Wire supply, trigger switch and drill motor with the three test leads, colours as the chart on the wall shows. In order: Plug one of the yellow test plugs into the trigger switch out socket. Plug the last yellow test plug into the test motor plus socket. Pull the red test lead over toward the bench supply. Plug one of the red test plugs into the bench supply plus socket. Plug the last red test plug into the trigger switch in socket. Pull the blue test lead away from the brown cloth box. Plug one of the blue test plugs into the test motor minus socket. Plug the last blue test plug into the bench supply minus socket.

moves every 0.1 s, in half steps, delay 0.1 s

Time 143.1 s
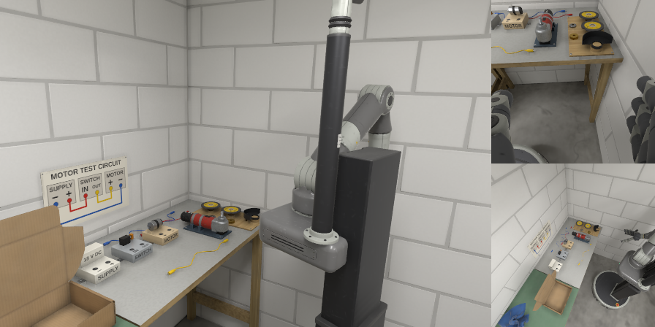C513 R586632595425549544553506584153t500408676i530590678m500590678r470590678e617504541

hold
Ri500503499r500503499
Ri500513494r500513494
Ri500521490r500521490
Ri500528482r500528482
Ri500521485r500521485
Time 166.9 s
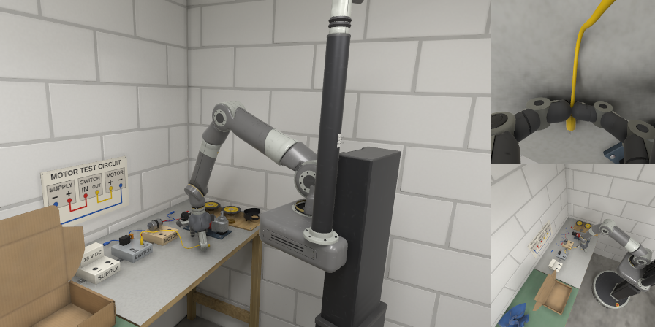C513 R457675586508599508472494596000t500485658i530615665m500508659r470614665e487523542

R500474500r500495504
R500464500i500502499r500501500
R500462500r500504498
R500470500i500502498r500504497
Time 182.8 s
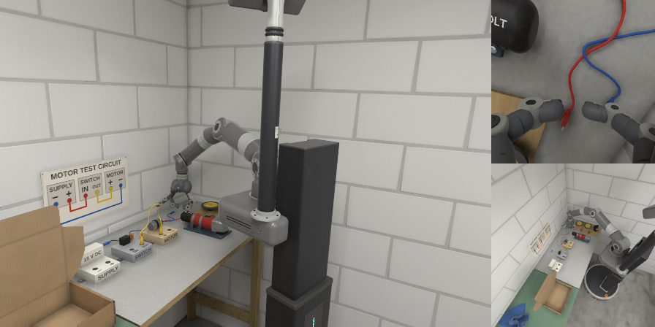C513 R416662673495600505402494519021t500477658i530623658m500521660r470621660e481544609

hold
R500522498
R500544498
R500550496500500498500
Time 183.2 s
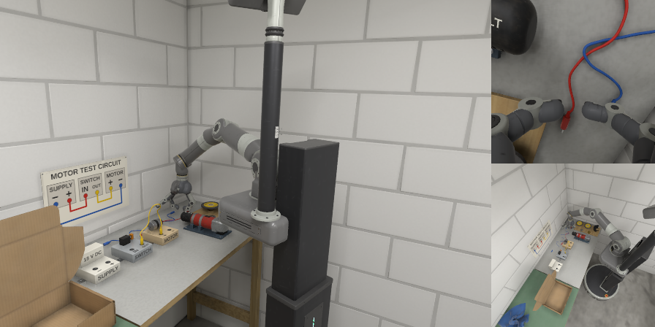C513 R416668672495600504402495519021t500477658i530623658m500521660r470621660e480548610

R500540498
R500530496
R500522498
R500514500
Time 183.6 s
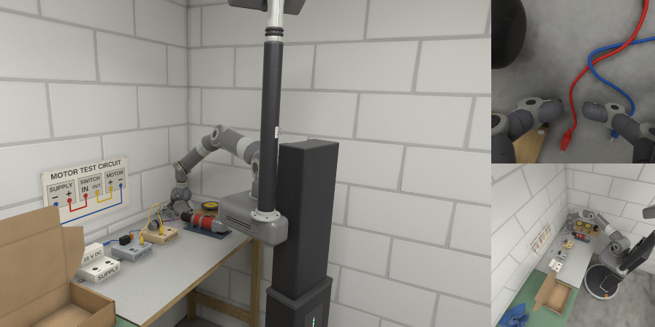C513 R416674672496600504402495519021t500477658i530623658m500521660r470621660e478553610

R500506500
R500504500
hold
hold
R500502500t500503501m500496500r500503497
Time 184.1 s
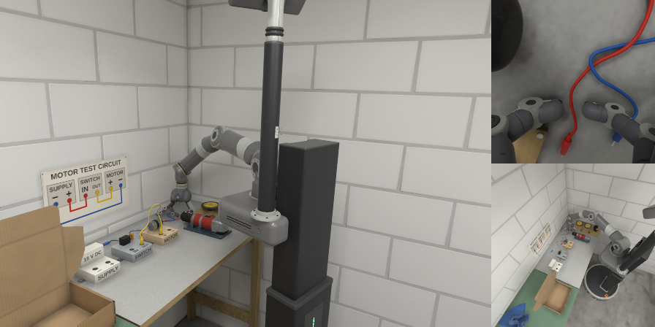C513 R416675672496600505402495519020t500477657i530623658m500520660r470621660e478554610

R500500500t500504501m500495500
Rm500495500
Rt500504500m500495500
Rt500504500m500495500
Rm500495500
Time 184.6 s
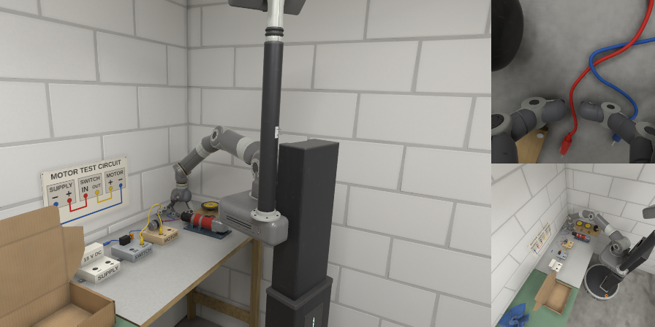C513 R416675672496600505402495519009t500482658i530623658m500514660r470620661e478554610

Rt500504500m500495500
Rt500504500m500495500
Rt500504500m500495500
Rt500504500
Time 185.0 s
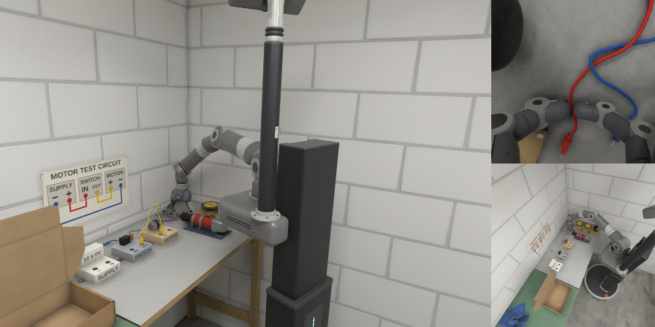C513 R416675672496600505402495519000t500485658i530623658m500509660r470620661e478554610

Rt500504500m500498500
Rt500504500m500495500
Rt500505500
R500500500
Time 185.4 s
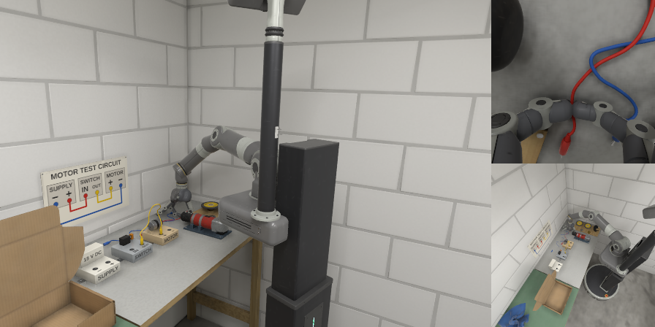C513 R416675672496600505402495519000t500488659i530623658m500507661r470620661e478553610

R500488500t500505497i500501499m500492495
R500474500t500512492i500498502m500481487r500501499
R500460500t500519486i500494505m500471477r500497502
R502456500t500520485i500491507m500469474r500494505
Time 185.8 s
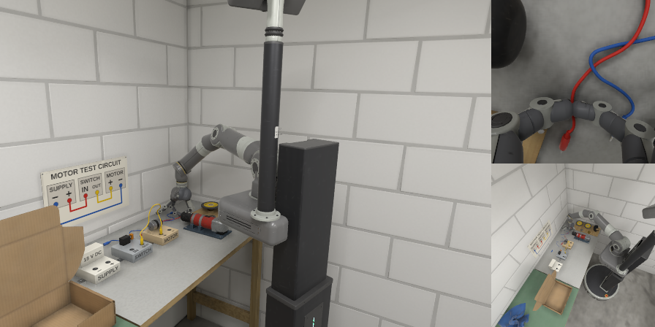C513 R416670672496600505402495519000t500489659i530621661m500507662r470618663e479549609

R500464500i500490507r500493505
R500478500i500493505r500495503
R500488500r500496503
Ri500501499r500494504
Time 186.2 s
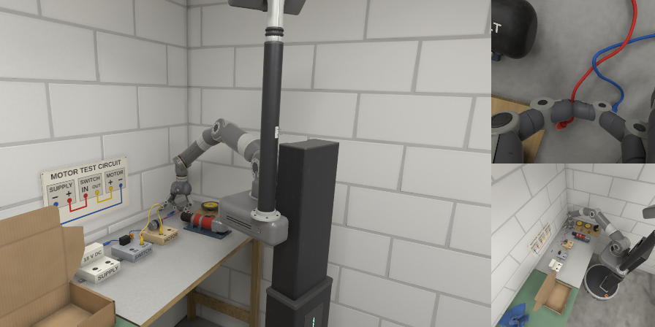C513 R416664672496600505402495519000t500489659i530607671m500507662r470610668e480545609

Ri500502499r500493504
Rr500497502
R500498502r500498501
R505486516506500504500r500497501
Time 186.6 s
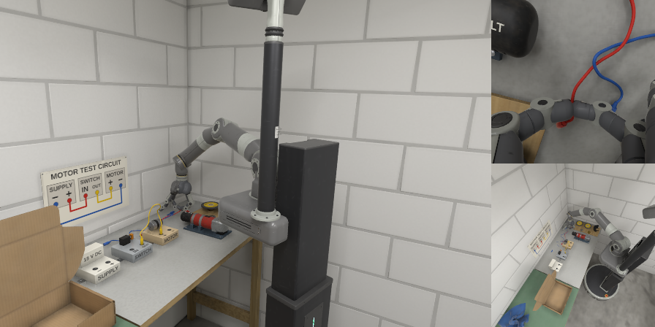C513 R416664672496600505402495519000t500489659i530606671m500507662r470606672e480545609

R513474533511500509500r500498501
R519466543515500511500i500501499r500497501
R522466544515500511500r500496502
R520466545515500511500r500496502e537470507
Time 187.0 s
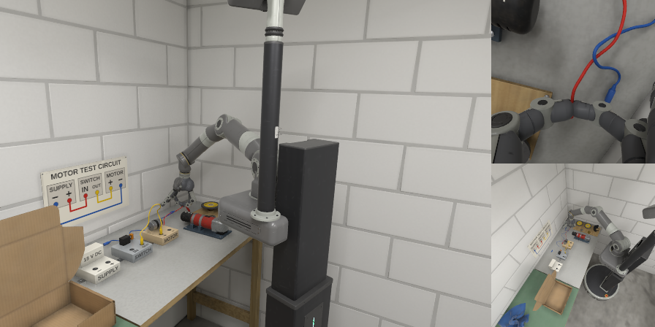C513 R419658679490599513403487518000t500489659i530606672m500507662r470602673e486538610

R522466546515500509500r500496502e537474507
R526466548515500507500r500497501
R528466548515500507500r500497501
R528468546512500505500r500497501
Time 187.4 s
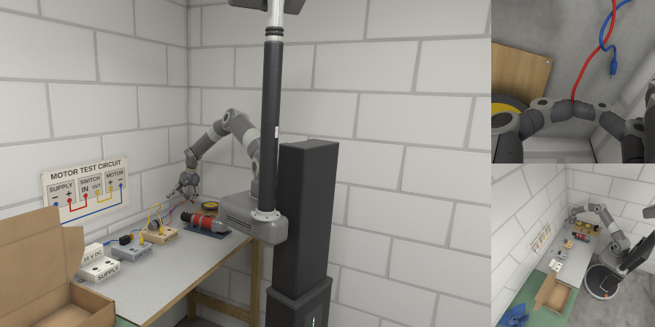C513 R424650691483595525404478516000t500489659i530603673m500507662r470597676e493532611

R528468546512500505500
R526470544510500505500
R527472542510500503500
R529472542510500501500
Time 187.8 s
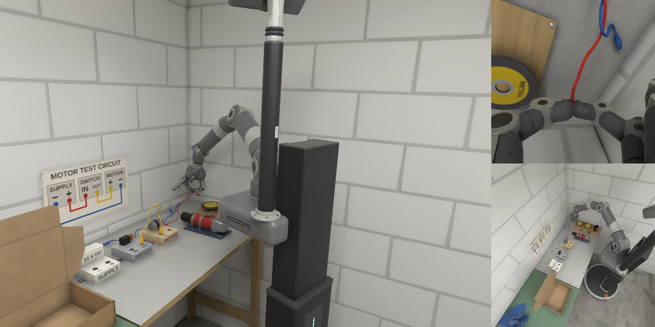C513 R430643702479592533405473514000t500489659i530603673m500507662r470595676e498530612

R529472540508502501500
R529474540508502501500
R527476538508500501500
R525478532508500501500
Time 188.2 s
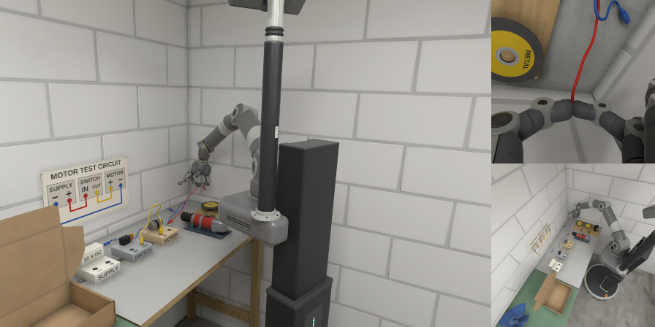C513 R436638710479590538405472513000t500489659i530603673m500507662r470595676e502528613

R520482525506500502500
R513488515
R507494511502500500500
R502498506
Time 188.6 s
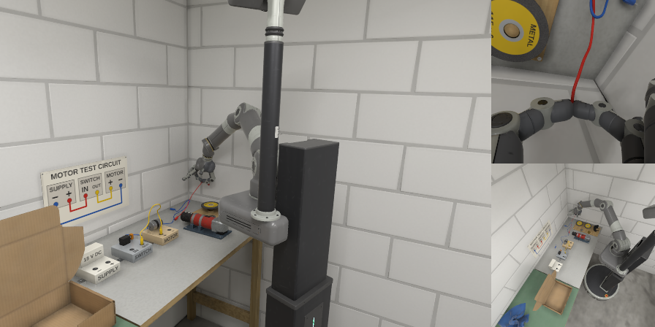C513 R440634715478588541405471512000t500489659i530603673m500507662r470595676e504528613

hold
hold
hold
hold
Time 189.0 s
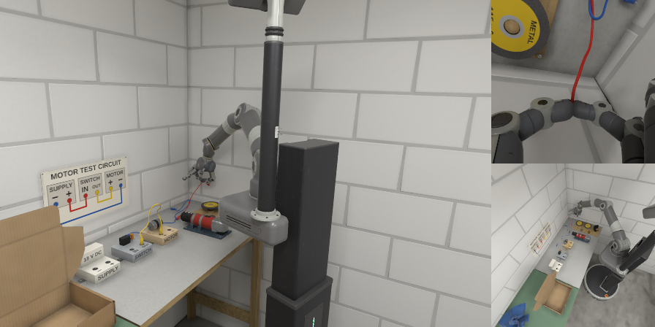C513 R440634715478588542405471512000t500489659i530603673m500507662r470595676e504528613

hold
R486480481500500502500
R473460462
R466452452500500502500
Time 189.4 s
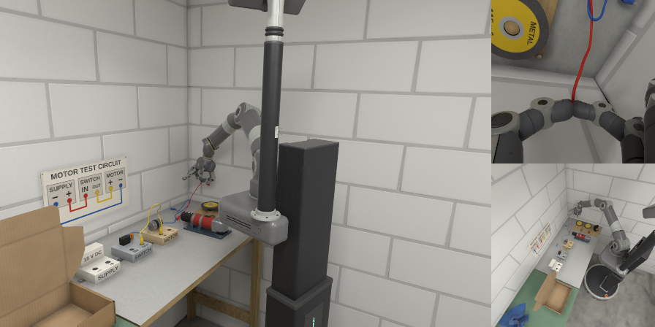C513 R438631713477588542405470512000t500489659i530603673m500507662r470595676e503523610

R466454448498500502500
R464454447498498504500
R462452445498498504500
R461454441496500502500
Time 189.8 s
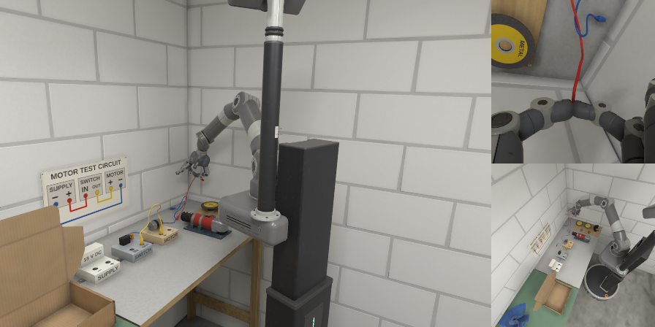C513 R430621701475587542406467512000t500489659i530603673m500507662r470595676e502512603

R461458439496500502500
R463464439496498502500
R463464437496498502500
R465466439496500502500e498470472
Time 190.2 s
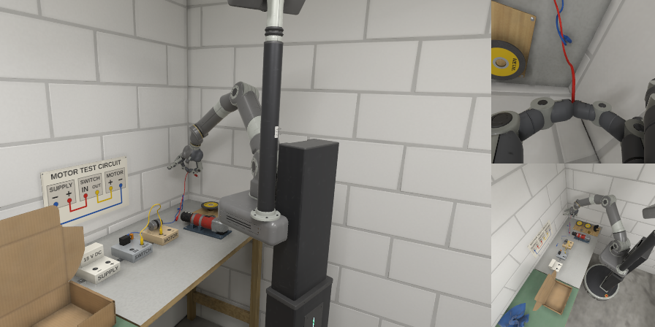C513 R422612687473588540407466512000t500489659i530603673m500507662r470595676e499502595

R469468442496500502500e502474474
R474466450496498502500e500474474
R479462458496498500500
R485456463496500500500
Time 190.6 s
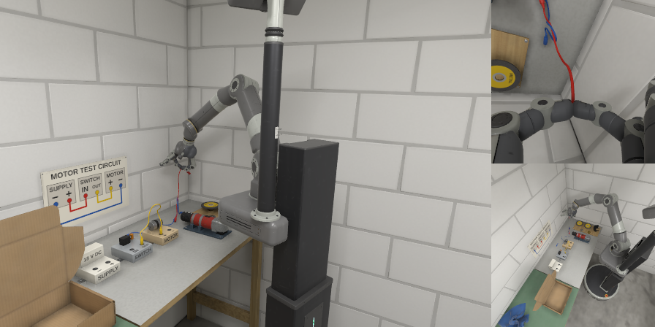C513 R415604675471588538407464512000t500489659i530603673m500507662r470595676e499496589

R490450473496500500500
R495442482496500498500
R499436490
R501432492
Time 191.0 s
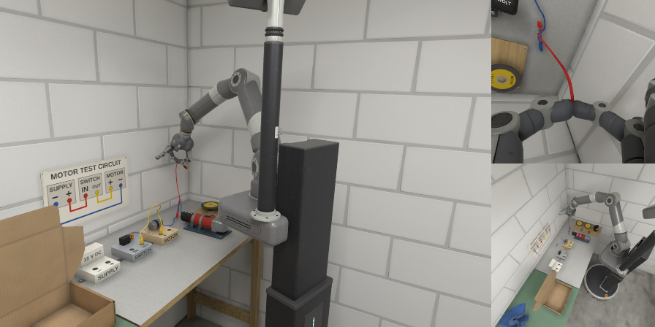C513 R413592669472589536407465513000t500489659i530603673m500507662r470595676e501491584

R504428494498500500500
R504430498498500498500
R502434500498500498500
R500448500
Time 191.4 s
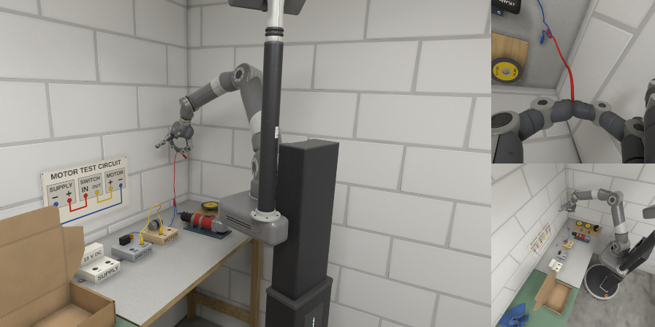C513 R414575668472590534407466513000t500489659i530603673m500507662r470595676e503487580

R502458500
R502470500
R502482500
R500492500
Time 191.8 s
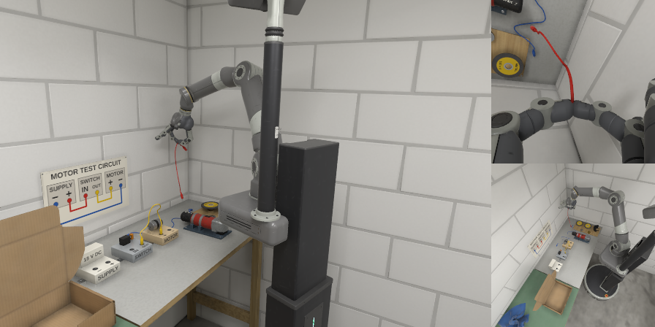C513 R414568668472590534407466513000t500489659i530603673m500507662r470595676e504486578

hold
hold
hold
hold
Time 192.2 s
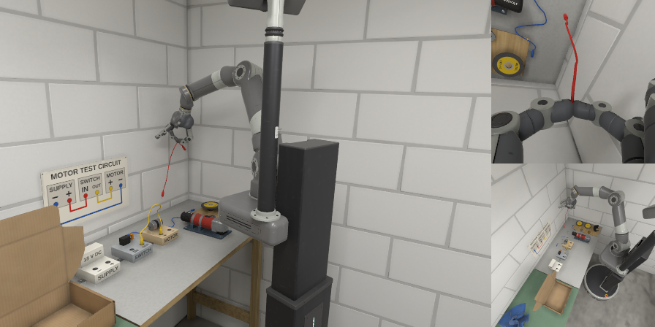C513 R414567668472590534407466513000t500489659i530603673m500507662r470595676e504486578

hold
hold
hold
hold
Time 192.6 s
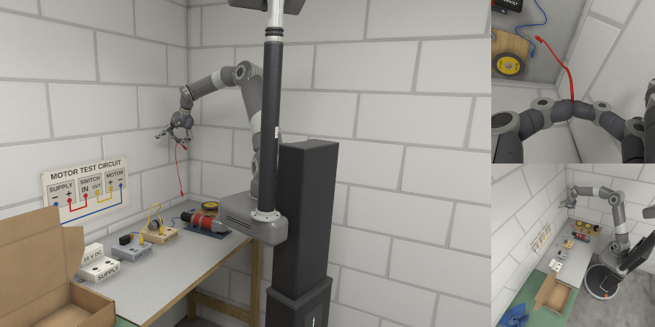C513 R414567668472590534407466513000t500489659i530603673m500507662r470595676e504486578

hold
hold
hold
hold
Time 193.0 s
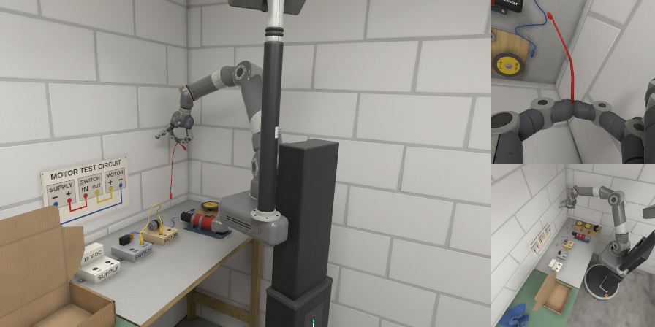C513 R414567668472590534407466513000t500489659i530603673m500507662r470595676e504486578

hold
hold
hold
hold
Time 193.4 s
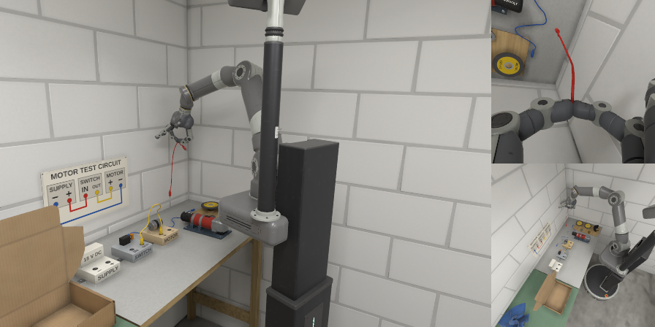C513 R414567668472590534407466513000t500489659i530603673m500507662r470595676e504486578

hold
hold
hold
hold
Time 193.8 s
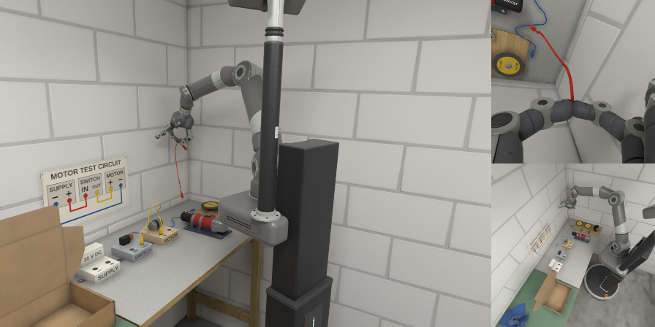C513 R414567668472590534407466513000t500489659i530603673m500507662r470595676e504486578

hold
hold
hold
hold
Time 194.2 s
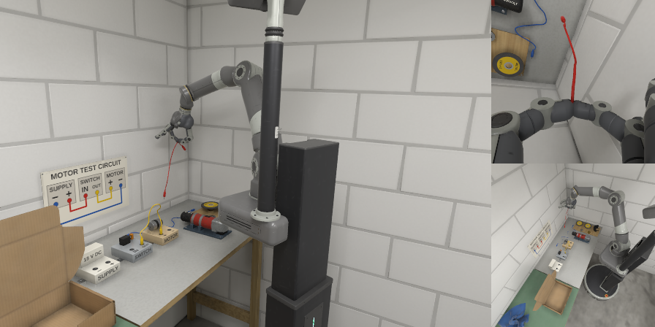C513 R414567668472590534407466513000t500489659i530603673m500507662r470595676e504486578

hold
hold
hold
hold
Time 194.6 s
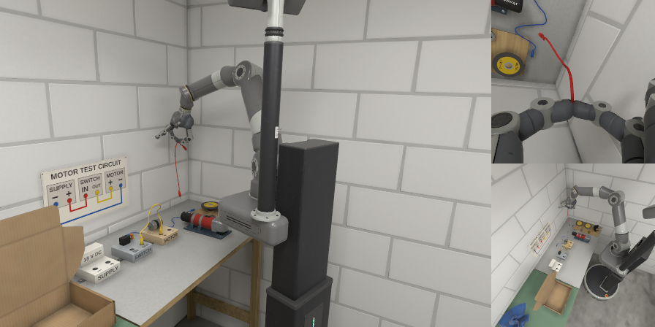C513 R414567668472590534407466513000t500489659i530603673m500507662r470595676e504486578

hold
hold
hold
hold
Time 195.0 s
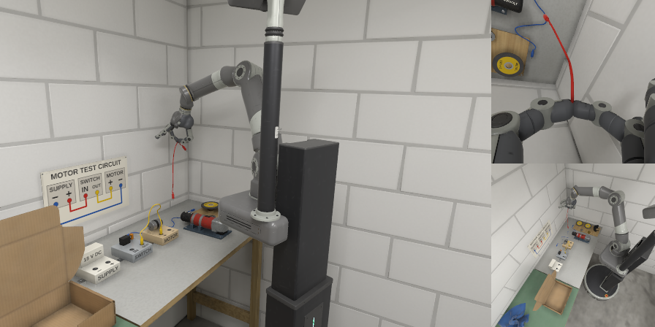C513 R414567668472590534407466513000t500489659i530603673m500507662r470595676e504486578

hold
hold
hold
hold
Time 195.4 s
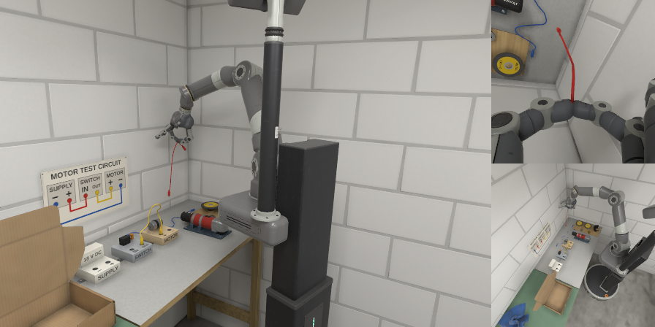C513 R414567668472590534407466513000t500489659i530603673m500507662r470595676e504486578

hold
R519500456502480494500
R537500413503460486500
R543496402505458486500
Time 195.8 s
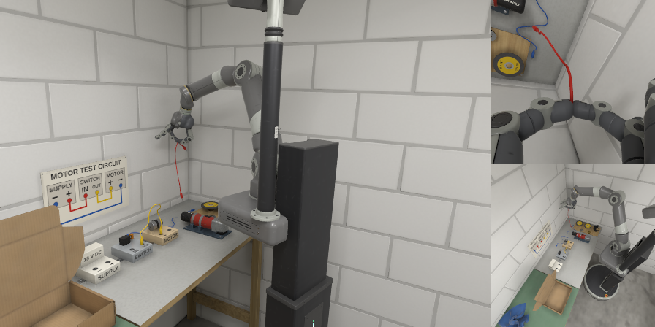C513 R418568659472591531404471499000t500489659i530603673m500507662r470595676e509482573

R537500409505462490500
R535508411505460488500
R540510401507454487500e539468429
R546512392509450487500
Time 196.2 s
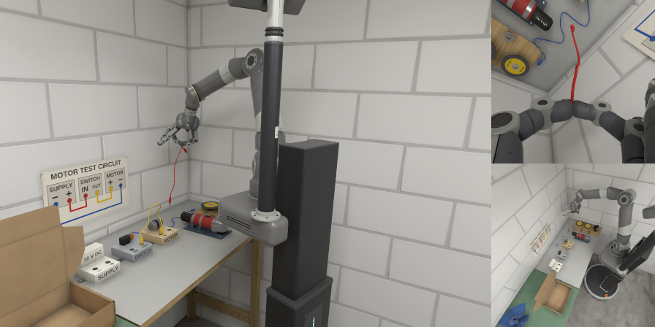C513 R425568641471591528407479471000t500489659i530603673m500507662r470595676e518473557

R548520390509448487500
R542528392507450487500
R540534397507450487500
R540540399505448486500
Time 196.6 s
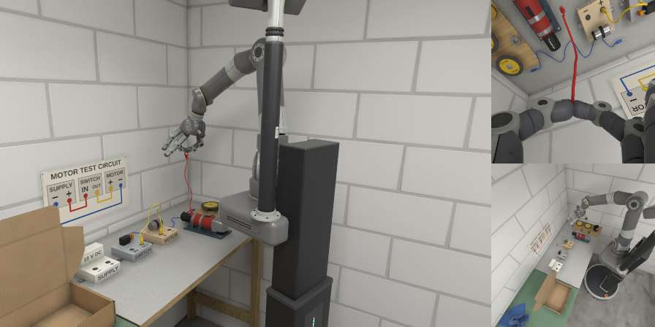C513 R436575614469592523426492433000t500489659i530603673m500507662r470595676e519468533

R540546399503450486500
R537554405501450486500
R535558409499450482500
R534558415494452480500
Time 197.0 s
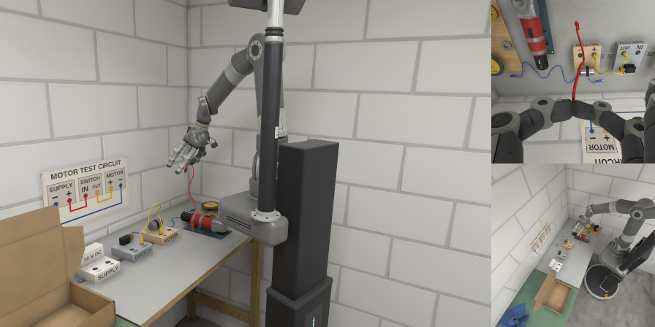C513 R444585595472595515453500412000t500489659i530603673m500507662r470595676e518468518

R530558419492454481500
R525554430493460483500
R521548438493464483500
R518540448493470483500
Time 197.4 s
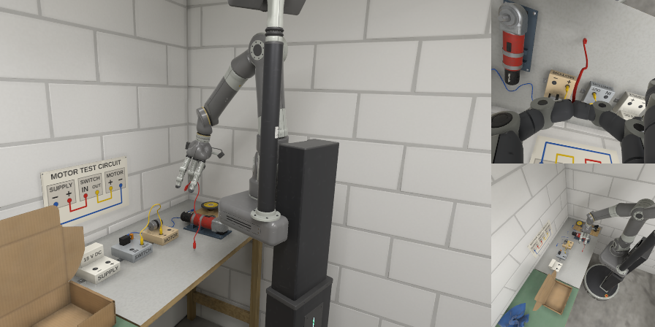C513 R451599576484599502488501401000t500489659i530603673m500507662r470595676e518468522

R515534457493476485500
R513528465493480487500
R510520473493484489500
R507514481495490492500
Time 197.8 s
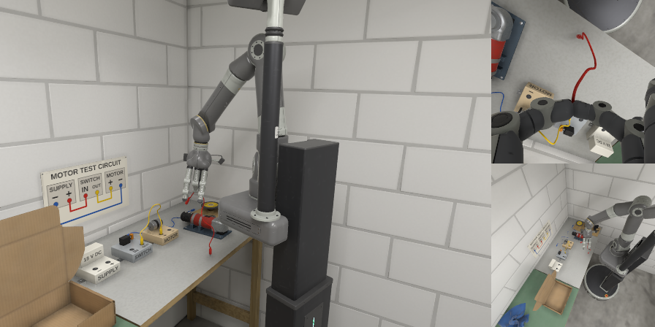C513 R454605568494600496503497400000t500489659i530603673m500507662r470595676e517468530

R503510488496494496500
R501504492498496498500
hold
R500500500
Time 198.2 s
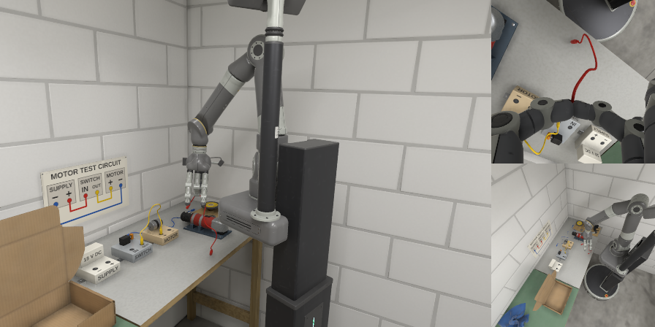C513 R455606566497600494507494400000t500489659i530603673m500507662r470595676e517468532

hold
hold
hold
R484514471500482500500
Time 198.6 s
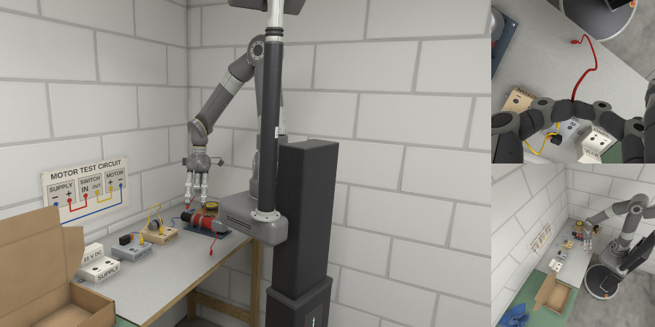C513 R455606566497600494507494400000t500489659i530603673m500507662r470595676e517468533

R467530442500464500500
R458532429500456502500e484508555
R456528425500456506500e478510550
R453526417503454508500e467512545
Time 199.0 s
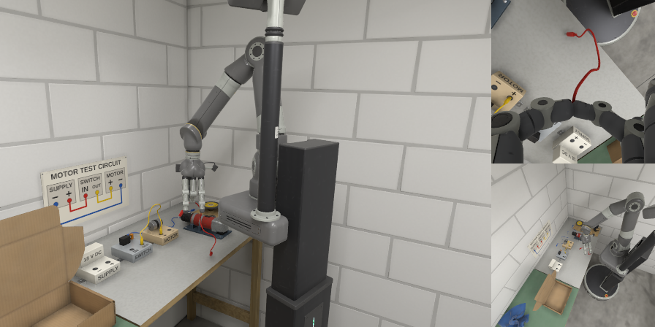C513 R446613551497600494537495407000t500489659i530603673m500507662r470595676e513470544

R449528410503452510500e455516542
R447534412503452512500e447520536
R447538418503454514500e437526539
R450546422501454514500e423536546
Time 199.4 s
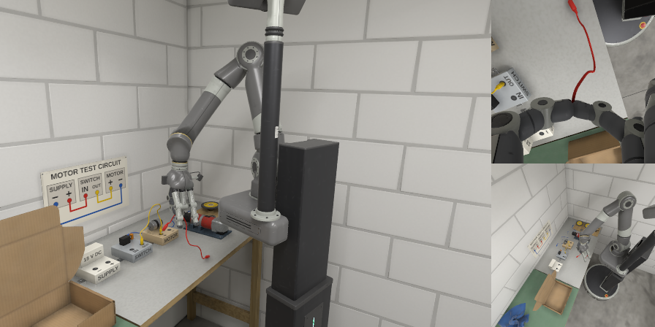C513 R436619534493600495565501424000t500489659i530603673m500507662r470595676e501475553

R450556424501452514500e409546543
R450564430503452510500e398560536
R451570434504454506500e391566521
R455576441504454500500e390572505
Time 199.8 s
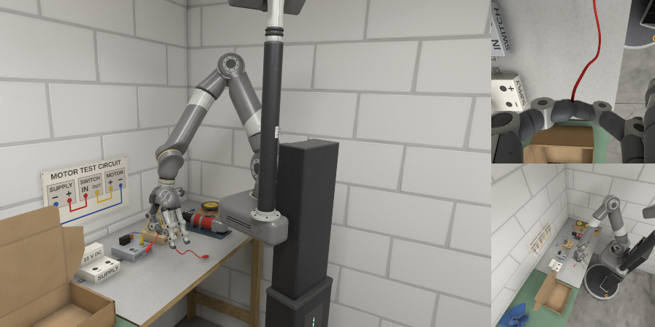C513 R425632517487599493588508454000t500489659i530603673m500507662r470595676e478488561

R458578449504456494500e393574488
R461578461505460490500e403578486
R468576470505466488500
R476570480505474488500
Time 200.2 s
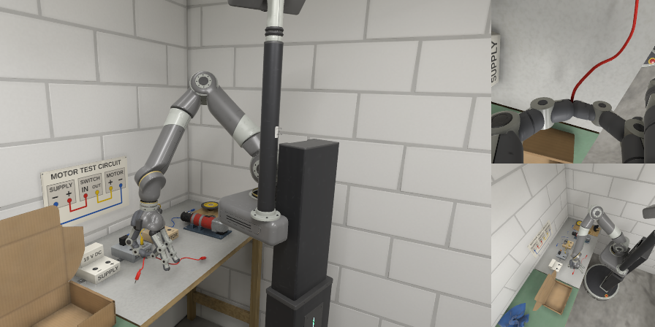C513 R416650506496600493599503485000t500489659i530603673m500507662r470595676e455506559

R483564489503480492500
R488554497502486494500
R492544503502492496500
R496532506502496498500
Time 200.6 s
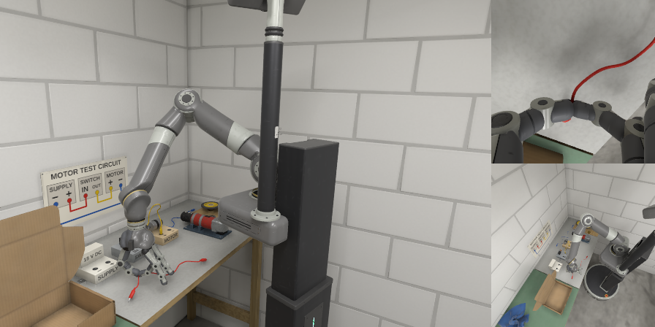C513 R412664504505600495600495499000t500489659i530603673m500507662r470595676e446519557

R500524506
R500514504
R500510504
hold
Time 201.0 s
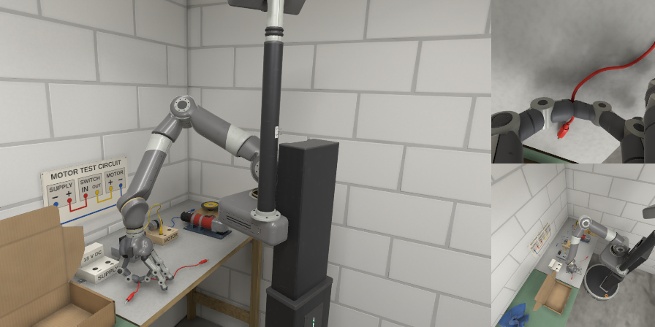C513 R412669505505600496600495500000t500489659i530603673m500507662r470595676e444522557

hold
hold
Ri500506496
Rt500516488m500473479r500503499
Rt500504494i500513491m500490490r500515492
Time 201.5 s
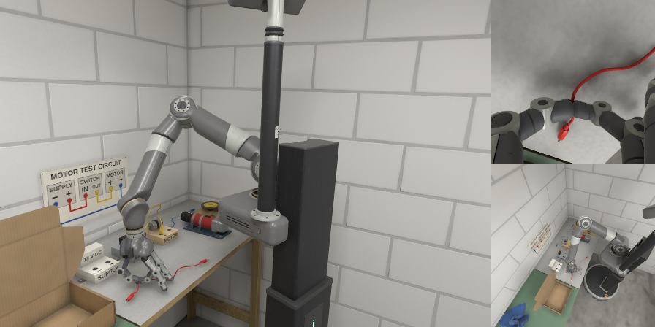C513 R412669506505600496600495500000t500489659i530604673m500507662r470596676e444522557

Rt500491498i500519485m500509497r500517491
Rt500487500m500515498r500520487
Rt500486500m500517500r500516489
Rt500491501m500511502r500513490
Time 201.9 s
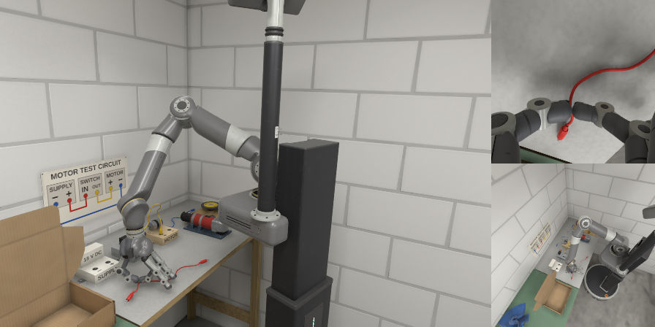C513 R412669506505600496600495500016t500479658i530617664m500518659r470616664e444522557

Rt500497500i500507494m500504501r500508493
Ri500507494
Ri500507494m500499500
Rr500505496
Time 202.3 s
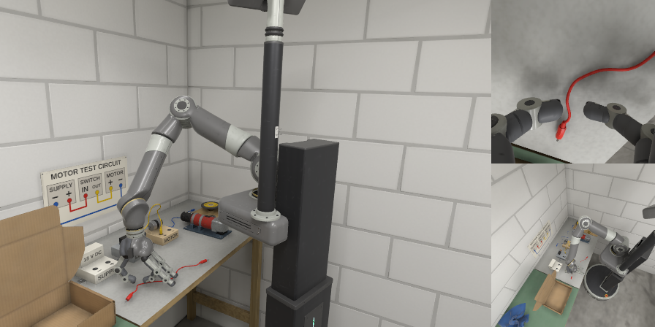C513 R412669506505600496600495500023t500476658i530620661m500522660r470621660e444522557

R499488492498506500500i500504496r500505496
R498468480496512500500i500502498
R498460470496518500500i500502498
R497468464494524500500i500504497
